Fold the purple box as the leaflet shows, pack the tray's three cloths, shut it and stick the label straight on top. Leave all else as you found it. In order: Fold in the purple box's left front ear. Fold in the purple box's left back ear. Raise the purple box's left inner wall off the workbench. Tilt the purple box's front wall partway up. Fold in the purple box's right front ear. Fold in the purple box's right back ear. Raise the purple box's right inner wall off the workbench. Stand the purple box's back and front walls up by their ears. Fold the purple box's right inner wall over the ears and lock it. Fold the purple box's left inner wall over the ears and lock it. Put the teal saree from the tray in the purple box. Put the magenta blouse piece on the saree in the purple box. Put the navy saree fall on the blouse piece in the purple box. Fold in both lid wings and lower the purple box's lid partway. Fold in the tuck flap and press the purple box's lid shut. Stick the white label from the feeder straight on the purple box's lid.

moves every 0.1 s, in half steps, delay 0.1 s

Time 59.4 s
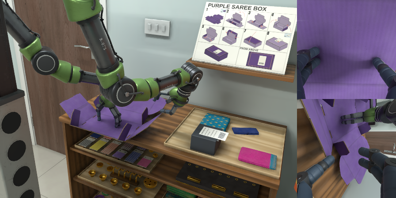C524 R516640546434556550455417533044t500469645i512530647m488530647e475592472 L452676567501600500414501550100t500559646i512442647m488442647e395584525

R475518617505510507500 Lt500499500
R467528616507512506500 Lt500500501
R458536609507514504500 Lt500500501
R453540608507514504500
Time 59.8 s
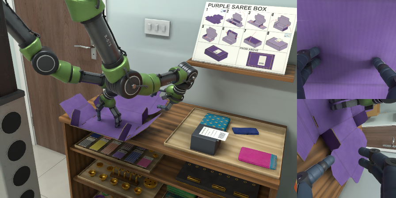C524 R512644565435552555460415534044t500469645i512530647m488530647e479589481 L452676567501600500414501550100t500559645i512442647m488442646e395585525

R447542605507514504500 Li500497500
R440542601505514505500
R433542587505514505500 Lt500500499
R443536551
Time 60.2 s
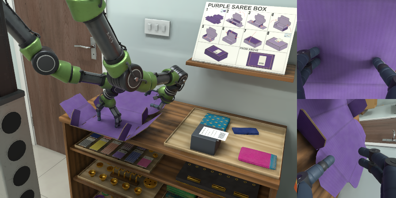C524 R504650582437548561465412533044t500469645i512530647m488530647e480586489 L452676567501600500414501550100t500559646i512442646m488442646e395584525

R457526511502506502500 Lm500500501
R472508479502500502500
R477494464503496503500 Lt500500501m500500501
R477486456502490502500
